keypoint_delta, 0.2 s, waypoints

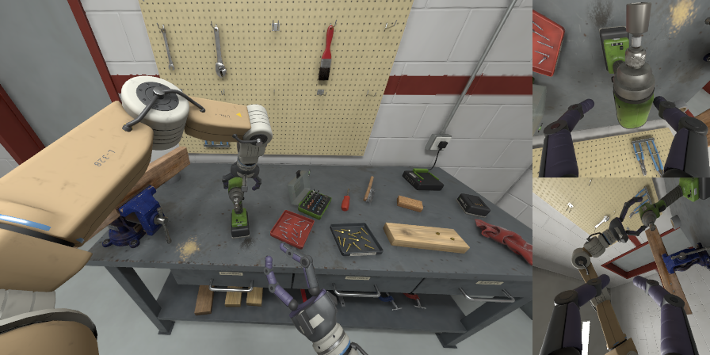R 24 358 236, -52 -31 79, -60 79 -9, 34, tips 0 -25 146, 0 25 147. L -93 406 551, -22 89 40, -97 -18 -14, 88, tips 0 56 146, 0 -48 147. Camera 628, 0 55 83, 100 0 0

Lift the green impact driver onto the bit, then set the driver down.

R500500500502496501497503500t500500500i500501500 L503471492504500500495499499t500495500i500499499
